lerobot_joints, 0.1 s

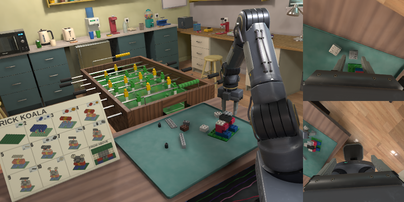R joints 91 -42 96 82 22 95 8, 375 -34 380, 0 0 -100, 0 -100 0, 110. L joints -8 42 -31 93 2 44 -44, 493 321 59, 0 0 -100, -46 -89 0, 48. Torso joints 572. Base. Camera -637 341 642, 86 29 -41, 28 -96 -10
{"right_j1.pos": 91.3, "right_j2.pos": -41.7, "right_j3.pos": 96.4, "right_j4.pos": 81.7, "right_j5.pos": 21.5, "right_j6.pos": 94.9, "right_j7.pos": 7.7, "right_grip.pos": 100, "left_j1.pos": -7.7, "left_j2.pos": 42.1, "left_j3.pos": -31.3, "left_j4.pos": 92.8, "left_j5.pos": 1.7, "left_j6.pos": 43.8, "left_j7.pos": -44.0, "left_grip.pos": 44, "t1.pos": 571.9, "forward.pos": 0.0, "left.pos": 0.0, "turn_left.pos": 0.0}

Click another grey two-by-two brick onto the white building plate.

{"right_j1.pos": 91.4, "right_j2.pos": -41.7, "right_j3.pos": 96.4, "right_j4.pos": 81.6, "right_j5.pos": 21.5, "right_j6.pos": 94.9, "right_j7.pos": 7.7, "right_grip.pos": 100, "left_j1.pos": -6.9, "left_j2.pos": 43.1, "left_j3.pos": -30.9, "left_j4.pos": 92.9, "left_j5.pos": 1.9, "left_j6.pos": 42.6, "left_j7.pos": -44.3, "left_grip.pos": 44, "t1.pos": 571.8, "forward.pos": -0.1, "left.pos": -0.1, "turn_left.pos": 0.0}
